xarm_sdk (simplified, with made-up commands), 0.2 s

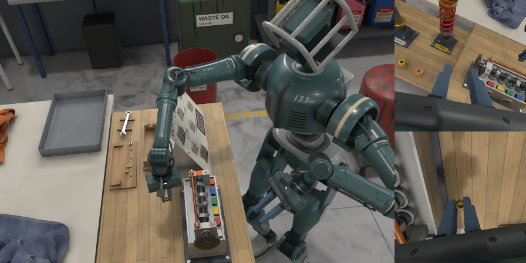R 563 -119 148, 0 -1 -100, 91 -42 0, 12. L 464 228 333, 72 -26 -64, -34 -94 0, 29. Base. Camera 968 645 1257, -43 -59 -68, -78 63 -5
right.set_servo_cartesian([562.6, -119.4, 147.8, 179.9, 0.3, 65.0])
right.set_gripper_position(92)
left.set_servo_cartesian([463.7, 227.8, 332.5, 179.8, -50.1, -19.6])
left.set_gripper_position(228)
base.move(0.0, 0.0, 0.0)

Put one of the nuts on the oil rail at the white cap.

right.set_servo_cartesian([560.1, -71.4, 166.8, 180.0, 0.1, 71.5])
right.set_gripper_position(0)
left.set_servo_cartesian([463.7, 228.0, 332.6, 179.8, -50.1, -19.5])
